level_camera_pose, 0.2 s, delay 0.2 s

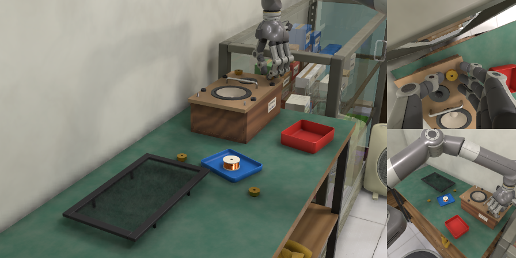R 261 527 1662, 2 100 -3, 60 -3 -80, 33, tips 0 -29 175, 30 27 178, 0 27 178, -30 27 178. Base. Camera 683, 0 41 91, 100 1 0
R565632665502600497560497420033t500500500i500500500m500500500r500500500 B500500500

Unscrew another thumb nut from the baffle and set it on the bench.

R565634666501600497541497409033
